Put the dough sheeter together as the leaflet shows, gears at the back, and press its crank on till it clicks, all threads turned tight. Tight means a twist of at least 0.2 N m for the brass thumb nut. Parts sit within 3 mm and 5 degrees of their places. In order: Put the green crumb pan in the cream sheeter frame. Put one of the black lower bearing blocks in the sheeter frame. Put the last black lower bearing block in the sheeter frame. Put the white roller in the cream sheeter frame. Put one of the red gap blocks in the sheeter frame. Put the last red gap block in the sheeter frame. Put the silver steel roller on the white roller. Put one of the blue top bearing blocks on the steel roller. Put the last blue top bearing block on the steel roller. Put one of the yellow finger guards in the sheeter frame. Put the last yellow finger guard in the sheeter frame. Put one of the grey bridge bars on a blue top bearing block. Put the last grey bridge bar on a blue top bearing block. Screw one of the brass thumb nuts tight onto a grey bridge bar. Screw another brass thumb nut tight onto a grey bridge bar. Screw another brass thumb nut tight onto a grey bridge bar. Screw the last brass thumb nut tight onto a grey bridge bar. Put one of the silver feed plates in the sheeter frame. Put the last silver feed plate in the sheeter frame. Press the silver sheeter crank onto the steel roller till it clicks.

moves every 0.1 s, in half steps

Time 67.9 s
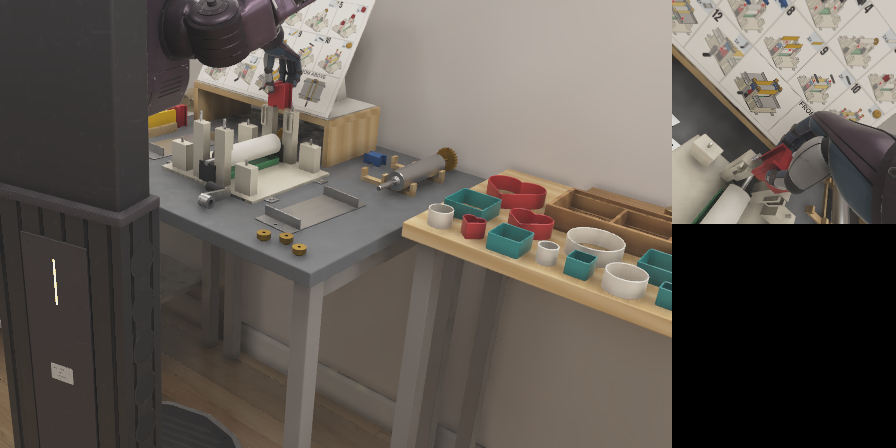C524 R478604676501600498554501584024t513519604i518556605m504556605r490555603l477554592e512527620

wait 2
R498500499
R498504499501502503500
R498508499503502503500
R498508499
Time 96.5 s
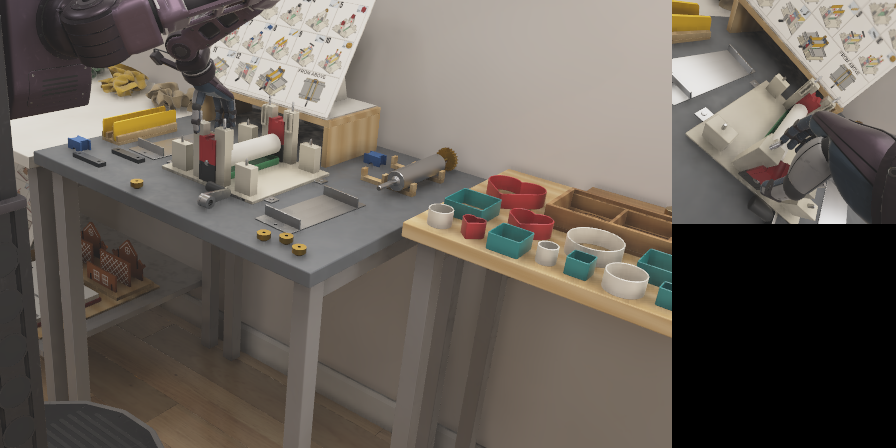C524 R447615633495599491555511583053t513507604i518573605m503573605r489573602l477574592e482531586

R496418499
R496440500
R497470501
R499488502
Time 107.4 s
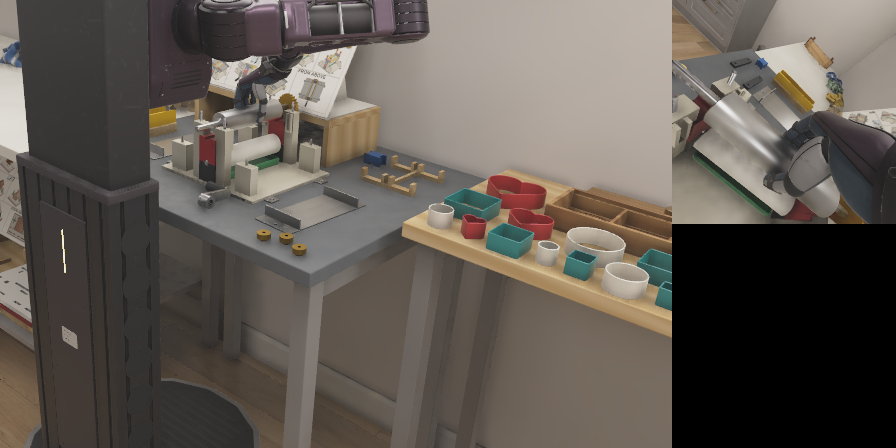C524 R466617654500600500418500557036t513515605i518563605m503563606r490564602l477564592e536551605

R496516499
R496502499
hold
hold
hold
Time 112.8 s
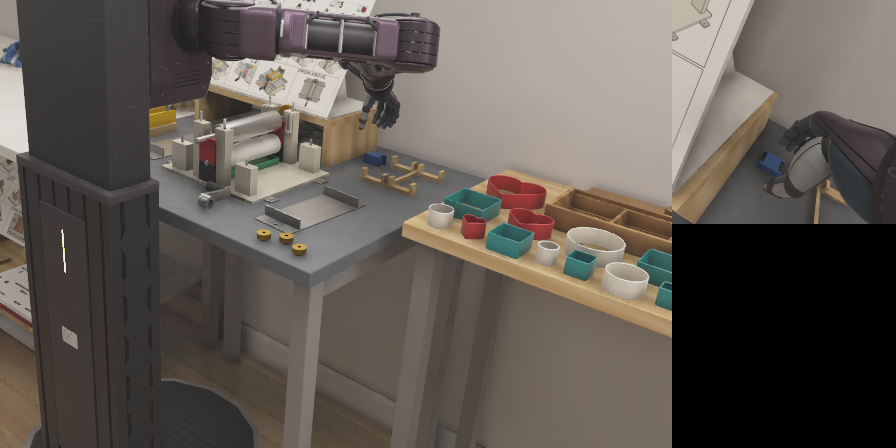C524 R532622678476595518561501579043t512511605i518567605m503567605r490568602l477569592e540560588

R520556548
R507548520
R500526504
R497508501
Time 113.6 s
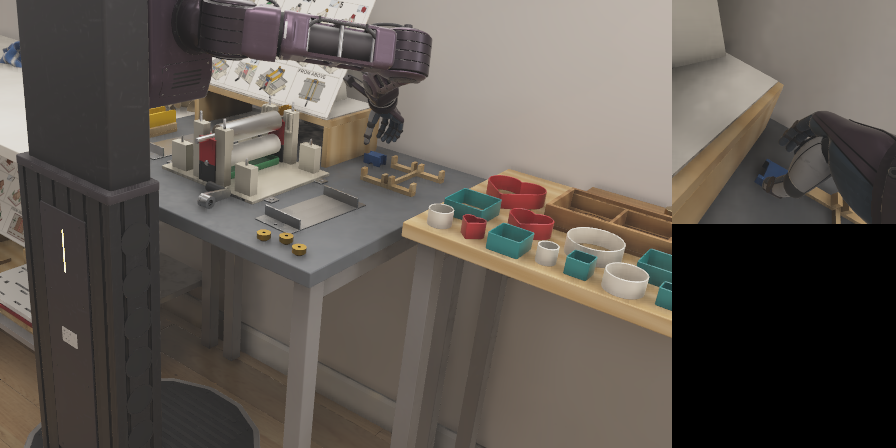C524 R535632685476595518561500580043t512511605i518567605m503567605r490568602l477569592e538566596

R499540497
R496548499500498500500e495522513
R498542499
R496524499
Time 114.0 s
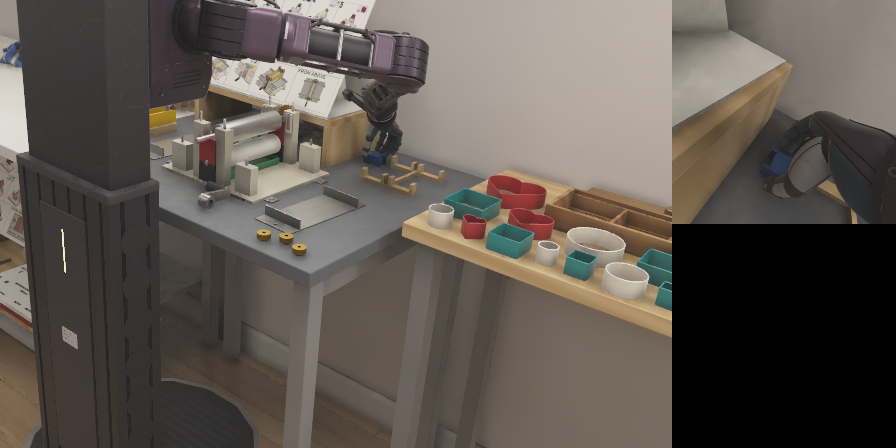C524 R535641685476595518560500580043t512511605i518567605m503567605r490568602l477569592e537570598

R498508499
hold
hold
Rt500505500i500495500m500495500r500495500l500495500
hold
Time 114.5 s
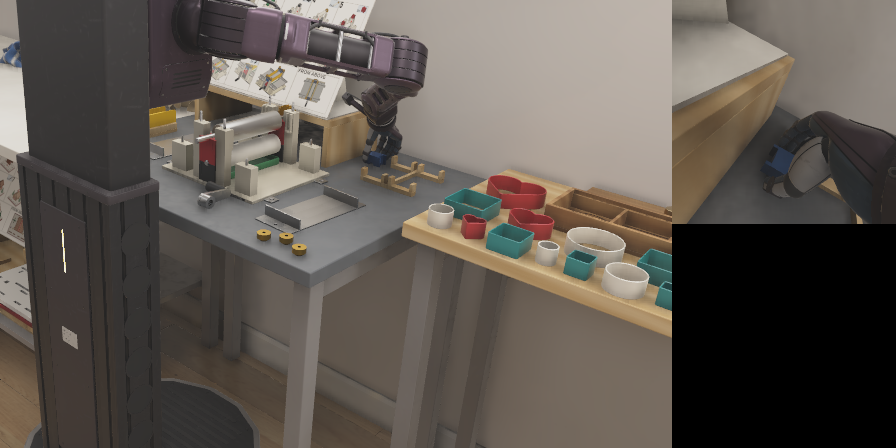C524 R535642685476595518560500580043t512511605i518567605m503567605r490568602l477569592e537571598

Rt500505500i500495500m500495500r500495500l500495500
Rt500505500i500495500m500495500r500495500l500495500
Ri500495500m500495500r500495500l500495500
Rt500504500i500495500m500495500r500494500l500495500
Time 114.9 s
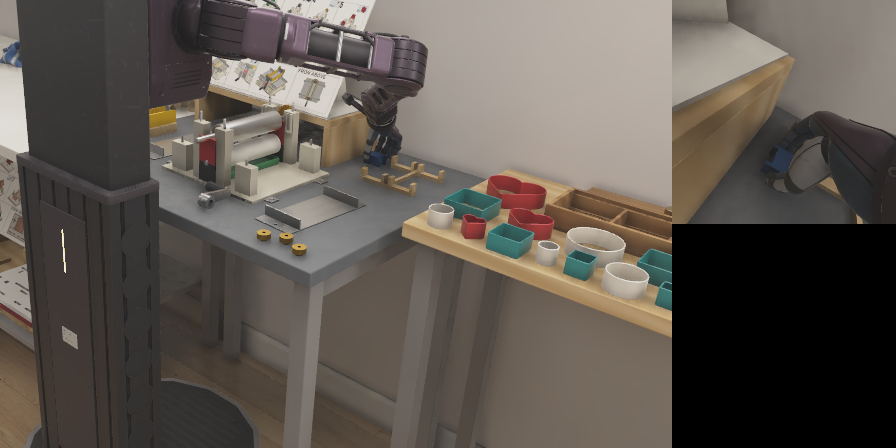C524 R535642685476595518560500580029t512518605i518560605m503560605r490560602l477561592e537571598

Rt500504500i500494500m500495500r500494500l500495500
Rt501500500i500494500m500497500r500494500l500495500
Rt501507498i500497499m500499499l500495500
Rt501515496i500495498m500499499r500498499
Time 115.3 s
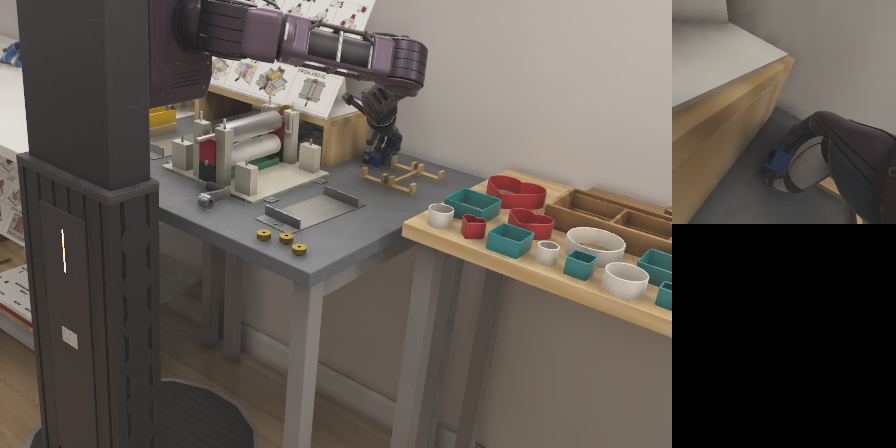C524 R535642685476595518560500580026t513517605i518556606m503556605r490555603l476555592e537571598

Rt501522494i499493497m500497498r500498499
Rt500519495
R496494500i499490497m500495498
R496476500i500489497
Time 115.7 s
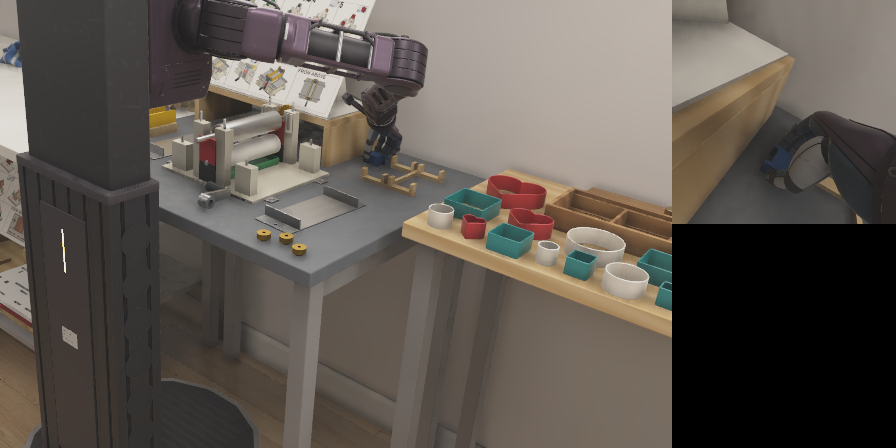C524 R535642685476595518560500580024t514521604i517557605m503557605r489556602l477554592e537571598

R498454499m500495499
R498426499
R496406499
R495392496e508436479
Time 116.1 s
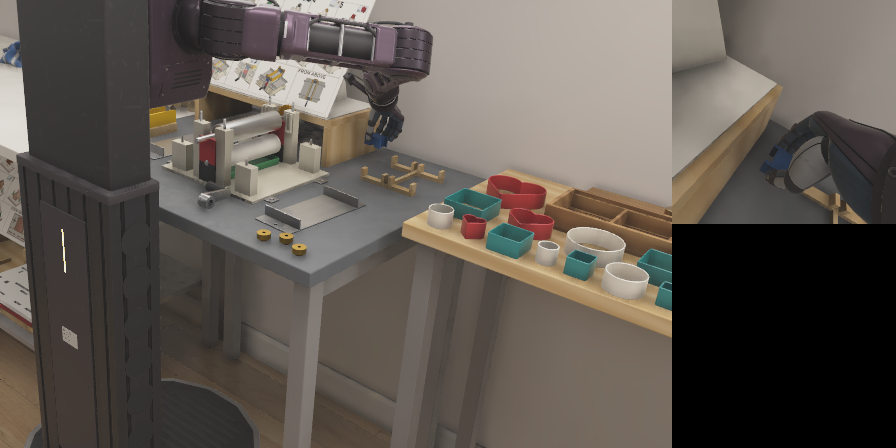C524 R535628685476595518560500580024t513520604i517557605m503557605r489556602l477554592e539563595

R494388493
R491388490
R489390485t499517495
R482394474
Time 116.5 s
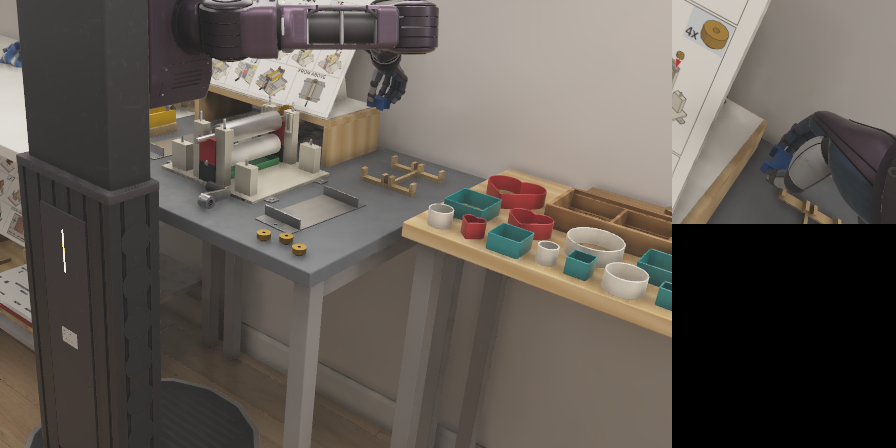C524 R534605683476595518560499580024t513520604i517557605m503557605r489556602l477554592e540551590

R475404460e498456456
R452428452e496462454
R425452450
R406466466
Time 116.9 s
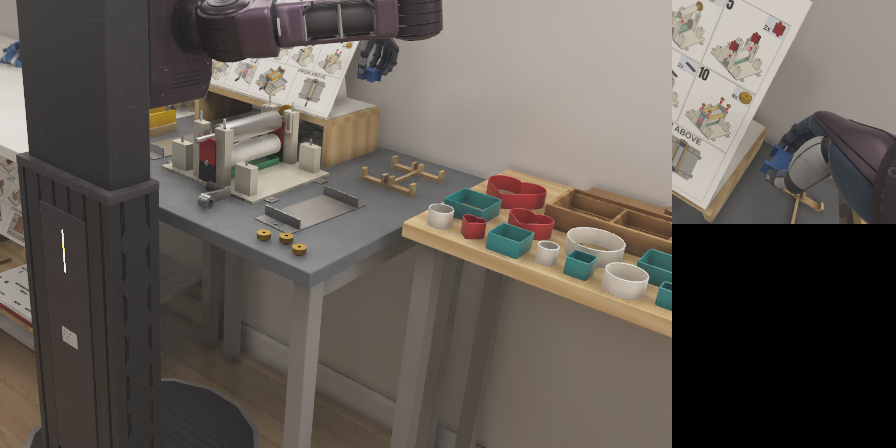C524 R525590673477595518560499580024t513520604i517557605m503557605r489556602l477554592e539544581

R394470485
R389474500t498517495
R388478508
R389490511e484468575
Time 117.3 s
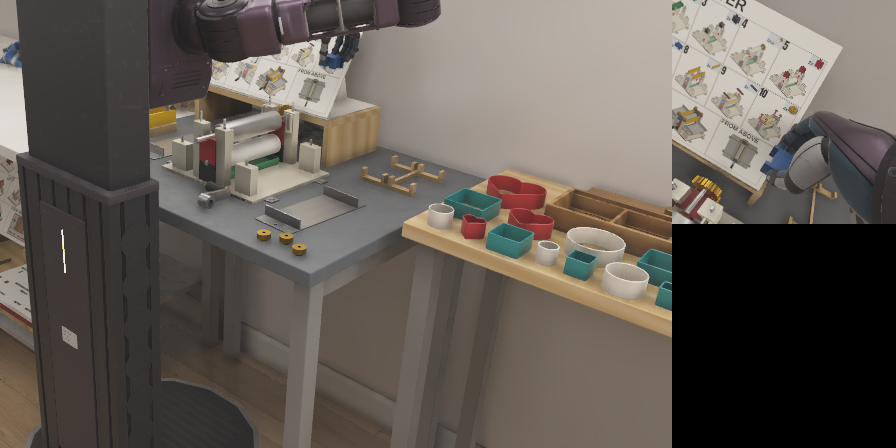C524 R503584672477596518560499580024t512520604i517557605m503557605r489556603l477554592e537539589

R391508511e478470586
R404538510e473476588
R422566508e472490584
R447586505e479512571
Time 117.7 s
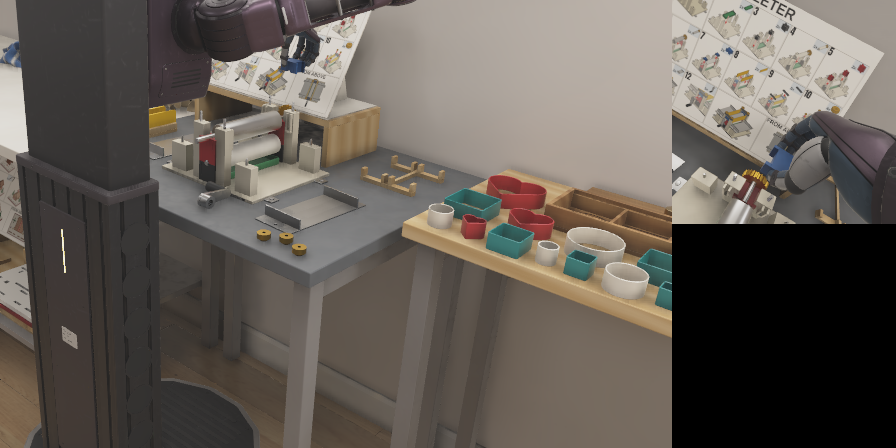C524 R483591674477596518560499580024t512520604i517557605m503557605r489556603l477554592e532534607

R471592504e490540554
R487580499
R494556498
R496528499
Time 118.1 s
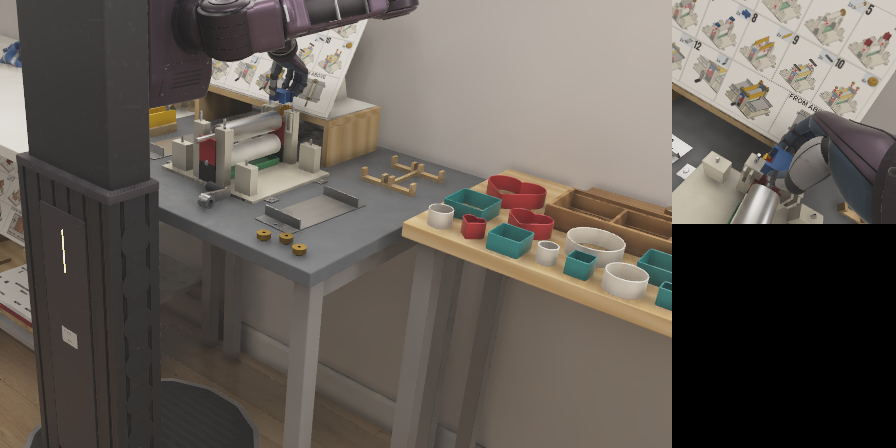C524 R479607674476595518560500580024t511520604i517556605m503557605r489556603l477554592e531543616

hold
R497500501
hold
hold
R498502499
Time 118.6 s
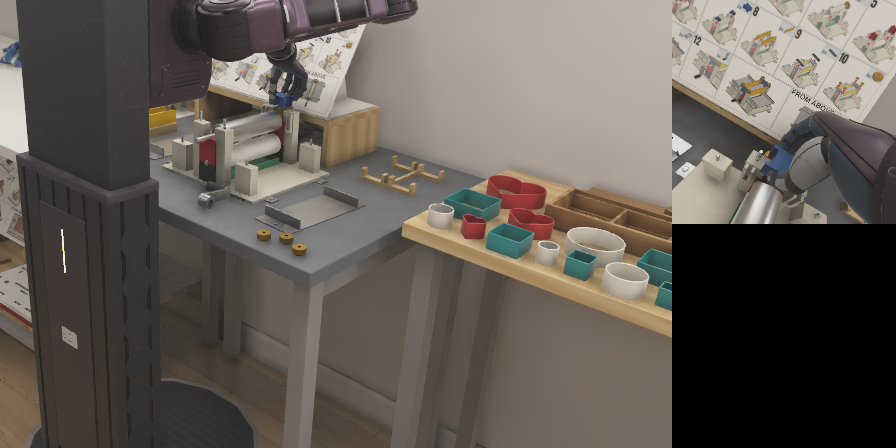C524 R479609674476595518560500580024t511520604i517556605m503557605r489556603l477554592e531544616

R497506501500498496500
R497508503498498495500t501518495i500491498
R497510503
R498510499
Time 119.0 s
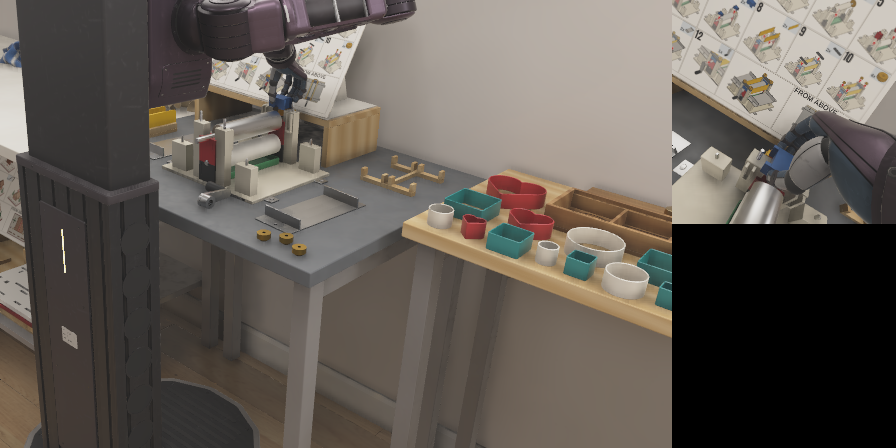C524 R479610675478596517559499581024t512520604i518557605m503557605r489556603l477554592e530545617

R498510499
R498510499
R498512499
R498508499
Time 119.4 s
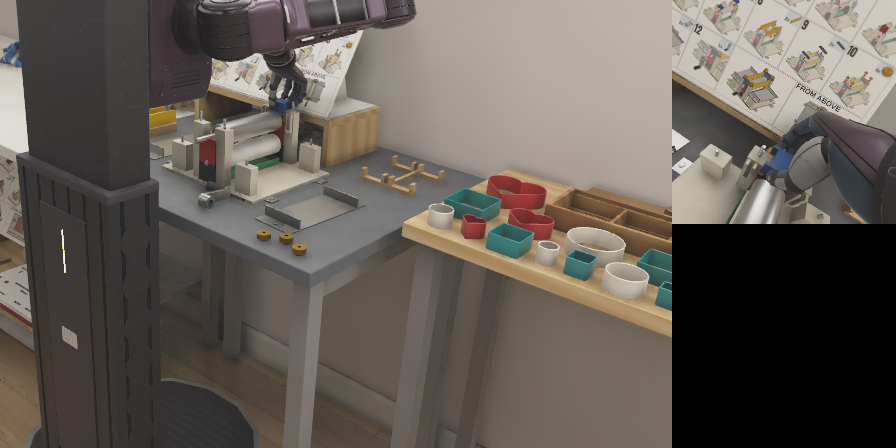C524 R479612675478596517559499581024t512520604i518556605m503556605r489556603l477554592e531547618

R497498501
R497498501
hold
hold
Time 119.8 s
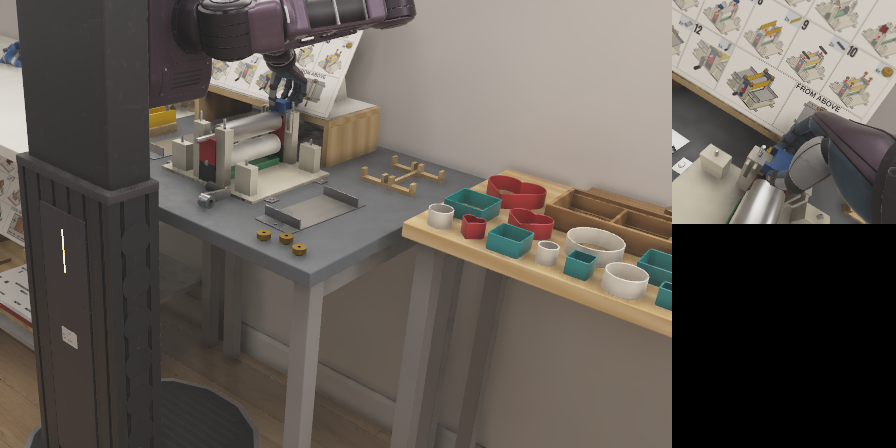C524 R479612675478596517559499581024t512520604i518557605m503557605r489556603l477554592e531546618

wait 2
Rt500514497i500493498m500496499
Rt500505499i500497499m500498499r500499500
Rt500499500i500501500m500501500r500501500l500501500
Rt500497500i500503500m500503500r500503500l500503500
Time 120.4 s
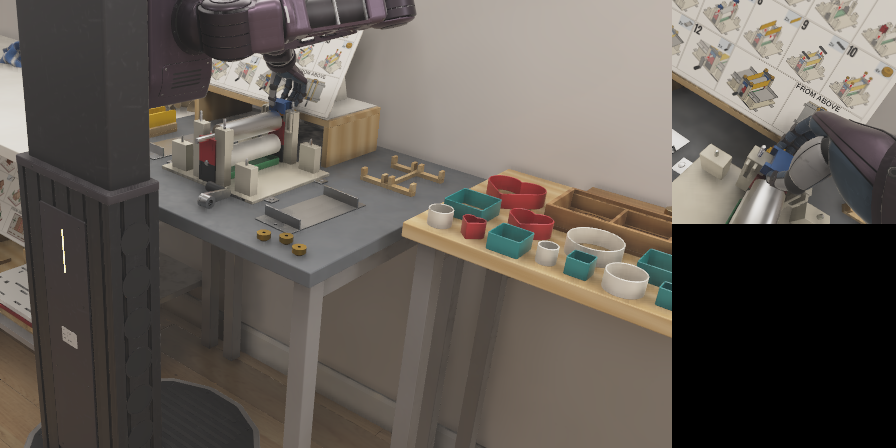C524 R479612675478596517559499581026t512518604i518557605m503557605r489557603l477554592e531546618

Rt500496500i500505500m500505500r500505500l500506500
Rt501494500i500508500m500509501r500509500l499513500
Rt501496500m500510501l500511500
Rt501498500i500504500m500510501r500504499
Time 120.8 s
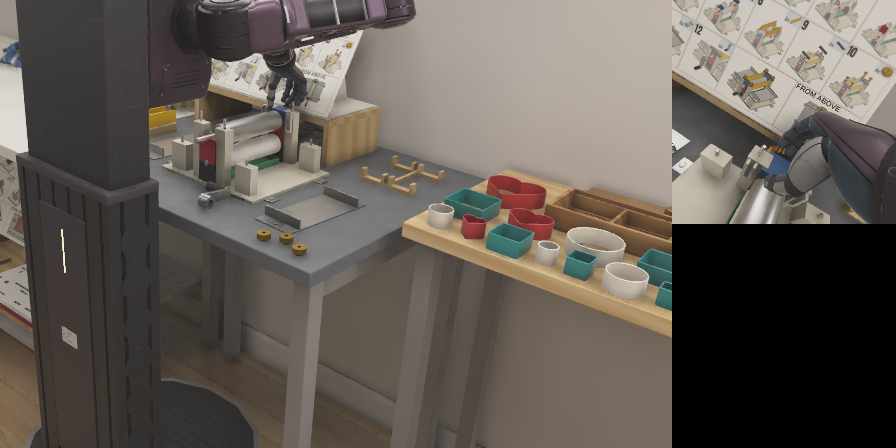C524 R479612674478596517559499581037t512513604i518564605m503562605r489565603l476565592e531546618

Ri500501500m500509501
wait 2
Rm500503501
Rm500502501
Rm500501501
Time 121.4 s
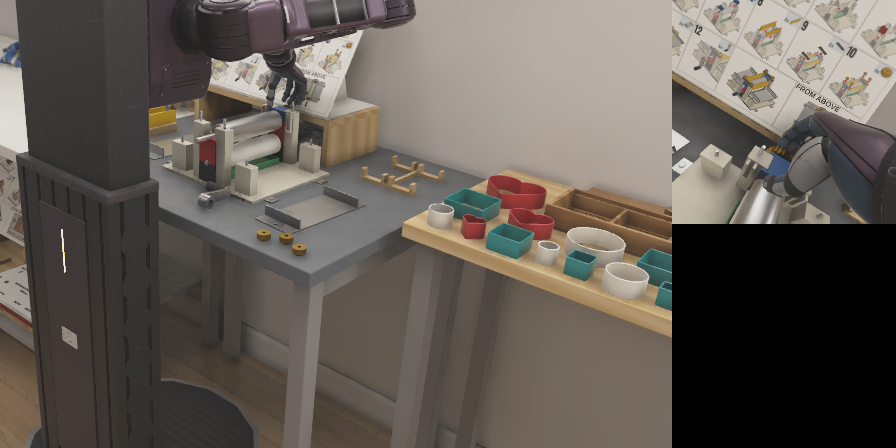C524 R479612674478596517559499581041t513513604i518565605m504568605r489565602l477567592e531546618

Rm500500501
hold
R498492499m500500501
R496474499m500499501
R496456500m500498500
R497450501m500498499
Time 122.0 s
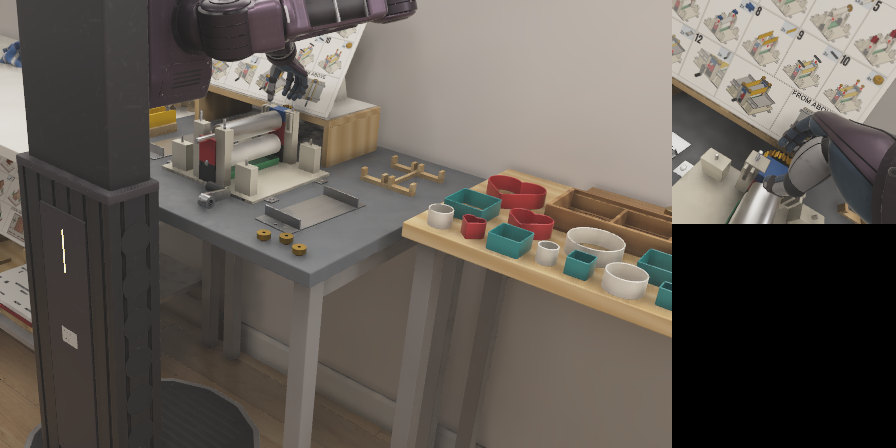C524 R479607674478596517559499581041t513513604i518565605m504567606r489565602l477567592e531543616

R497460501m500498499
hold
R498496499
hold
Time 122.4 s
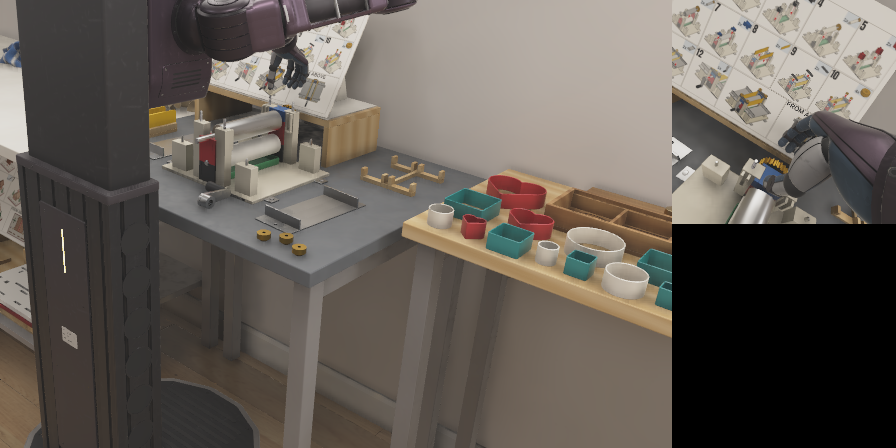C524 R479602674478596517559499581040t513513604i518565605m504565605r489565602l477567592e530539615

hold
hold
B496503503
B487508508
B477514514
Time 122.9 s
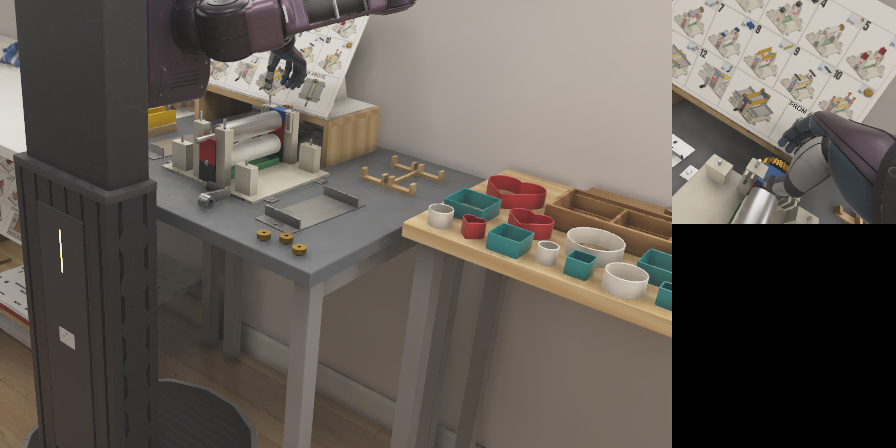C524 R477602674478596516558500581040t513513604i518565605m504565605r489565602l477567592e527539615

R488496498501498498500 B467519520
B459523525
B453527529
B449530531
